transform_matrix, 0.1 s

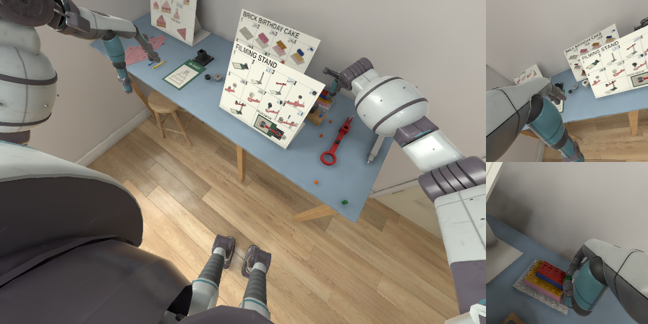R 922 -202 62, 8 7 -99, 96 -29 6, 2, tips 24 42 132, 27 73 134, 9 56 78. L 491 449 347, 0 0 -100, -100 0 0, 119, tips 21 14 152, 30 -130 154, 6 -130 154. Base. Camera 160 19 679, 39 13 -91, 31 -95 0
right matrix: 0.283 0.956 0.080 0.922 0.955 -0.288 0.068 -0.202 0.088 0.057 -0.994 0.062; gripper: 0.002; thumb: 0.024 0.042 0.132; index: 0.027 0.073 0.134; middle: 0.009 0.056 0.078
left matrix: 0.000 -1.000 0.000 0.491 -1.000 0.000 -0.001 0.449 0.001 0.000 -1.000 0.347; gripper: 0.119; thumb: 0.021 0.014 0.152; index: 0.030 -0.130 0.154; middle: 0.006 -0.130 0.154
base: 0.000 0.000 0.000

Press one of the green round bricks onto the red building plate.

right matrix: 0.284 0.956 0.074 0.922 0.955 -0.289 0.066 -0.203 0.084 0.052 -0.995 0.057; gripper: 0.000; thumb: 0.026 0.050 0.130; index: 0.028 0.065 0.131
left matrix: 0.000 -1.000 -0.002 0.493 -1.000 0.000 -0.001 0.449 0.001 0.002 -1.000 0.347
